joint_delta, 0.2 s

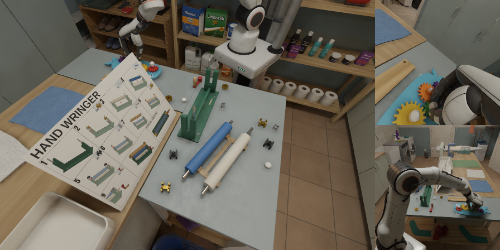R joints 21 18 107 -54 39 63, 616 -290 68, 0 0 -100, 48 -88 0, 11, tips 21 50 176, 34 84 178, 9 82 177, -14 60 80, -31 59 73. Torso joints 464. Base. Camera 984 503 593, -40 -43 -81, -73 68 0

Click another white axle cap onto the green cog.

R499499500500500500501t500499500i500501500m500501500r500500500l501499500 B500500500
